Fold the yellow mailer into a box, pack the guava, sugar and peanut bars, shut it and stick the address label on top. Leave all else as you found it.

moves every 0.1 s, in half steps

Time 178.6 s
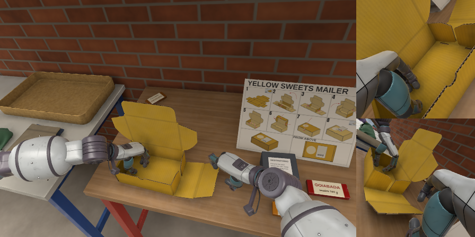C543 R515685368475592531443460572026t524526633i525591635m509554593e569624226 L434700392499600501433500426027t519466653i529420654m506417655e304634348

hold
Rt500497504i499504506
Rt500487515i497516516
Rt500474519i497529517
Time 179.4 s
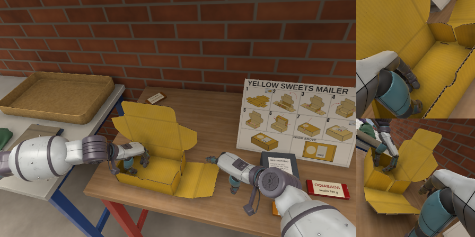C543 R515684368475592531443460572083t523488652i521629653m509554593e569623226 L434700392499600501433500426026t519466653i529420654m506417655e304634348

hold
R502504504497502501500t499505501i500499500
R503504492490510508500t500509501i500496501
R505504482481518514500t500508501i500493502
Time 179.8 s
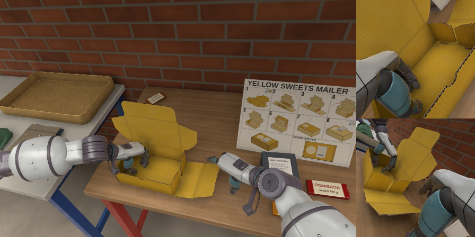C543 R515685366473592528448462576076t522494653i521626654m509554593e570622226 L434700392499600501433500426026t519466653i529420654m506417655e304634348

R505504474477524516500t500505500i500491501
R505502474476524518500t500505500i500493501
R505502477476524518500t500505500i500495500
R506500480476524518500t500505500i500495500
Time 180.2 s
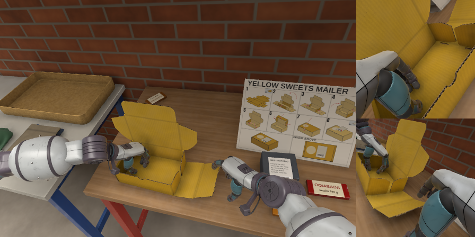C543 R516684360466592518466470589065t522500653i522617655m509554593e571617221 L434700392499600501433500426026t519466653i529420654m506417655e304634348

R507502481476524518500t500505500
R507502481475524517500t500505500i500496500
R507500481474524519500t500505500i500496500
R508500484475524520500t500505500i500496500
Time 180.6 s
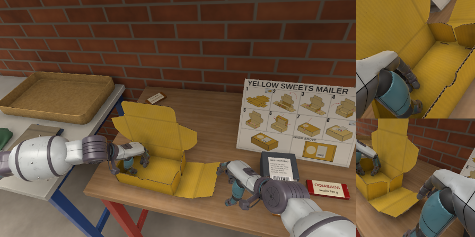C543 R517683354457590509486483598056t522506653i522611655m509554593e572612218 L434700392499600501433500426026t519466653i529420654m506417655e304634348

R510502485476524518500t500504500i500496500
R509504487476524518500t500504500i500496500e503480492
R508506491475524517500t500504500i500496500
R508510495477522516500t500504500i500496500
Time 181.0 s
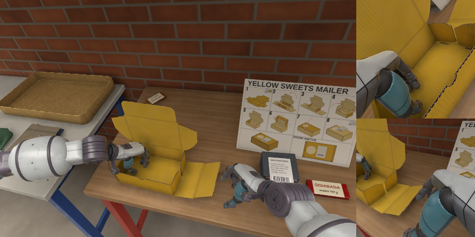C543 R518683351448585504502497600049t522511653i522606655m509554593e573608216 L434700392499600501433500426027t519466653i529420654m506417655e305634348

R505532496484516511500t500504500i500496500
R506552499491508506500t500504500i500496500
R501566506
R494566513t500510499i500490499m500500497
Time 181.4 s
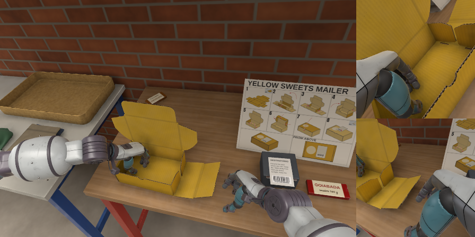C543 R518693350443582501509505599041t522516653i522601655m509554593e572611217 L434700392499600501433500426026t519466653i529420654m506417655e305634348

R468544520502502501500t500499500i500499500m500501500
R444516528504502500500t500498500m500500501
R436486530508498498500
R441466529509492494500i500501500e500500526
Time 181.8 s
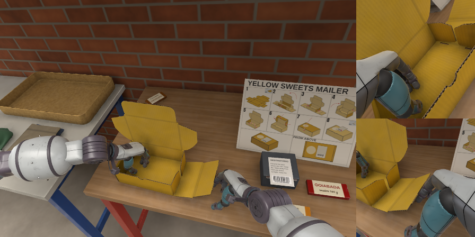C543 R507694355443582504509501600041t522516653i522600655m509554593e571616222 L434700392499600501433500426026t519466653i530420654m506417655e305634348

R453454525508486491500
R459454523508478488500
R464458519511474483500
R469464518513472480500
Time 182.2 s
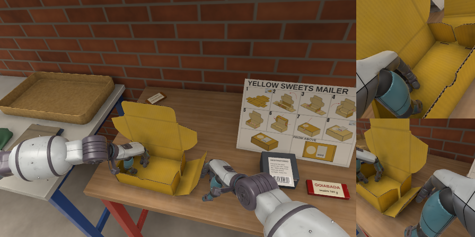C543 R499684358452588503493493600041t522516653i521600655m509554593e571615227 L434700392499600501433500426026t519466653i529420654m506417655e305634348

R473470516513472480500
R477474516515472481500
R480478516515472481500
R483482515516472479500
